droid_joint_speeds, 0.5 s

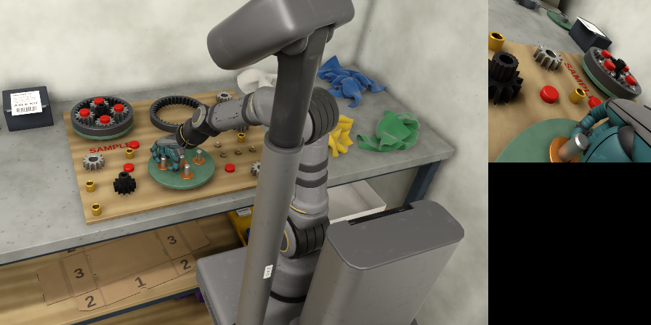R joints -7 2 13 125 39 19 -39, 429 195 34, -6 14 -99, 88 48 2, 18, tips 13 18 91, 14 59 92, 5 37 53. Torso joints 448. Base. Camera -463 419 814, 69 -35 -63, -38 -92 10

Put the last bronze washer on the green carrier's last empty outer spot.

[0.00, 0.00, 0.00, 0.00, 0.00, 0.00, 0.00, 0.72, 0.000, -0.018, 0.004, -0.004, 0.026, 0.006, 0.000, -0.001, 0.004, 0.000, 0.000, 0.000, 0.000]
